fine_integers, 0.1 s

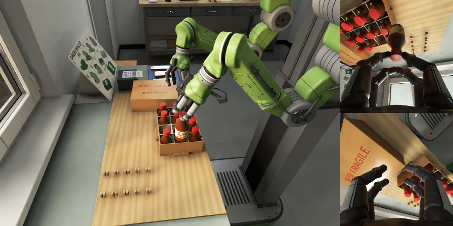R 403 -176 926, 17 13 -98, -62 78 0, 39, tips 19 -28 147, 18 27 147, -18 27 146, -18 -27 147. L 441 145 1027, 44 -16 -88, 35 94 0, 20, tips 18 17 146, 18 -18 146, -18 -5 141, -18 5 141. Base. Camera 538 655 1454, -10 -76 -64, -99 12 1
40294,-17605,92619,-9677,27742,1031,3891,1881,-2758,14691,1842,2733,14676,-1842,2708,14640,-1842,-2665,14678,44089,14458,102706,4731,26171,-1120,1964,1848,1722,14592,1842,-1842,14631,-1842,-476,14109,-1842,512,14105,0,0,0

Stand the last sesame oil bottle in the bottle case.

39614,-22829,91540,-10048,28411,586,3886,1879,-2799,14655,1842,2791,14650,-1842,2677,14643,-1842,-2660,14680,46286,9660,104644,6404,25834,-1650,517,1844,-1045,13153,1842,2066,12333,-1842,1859,12674,-1842,-1817,12677,-6,5,-1
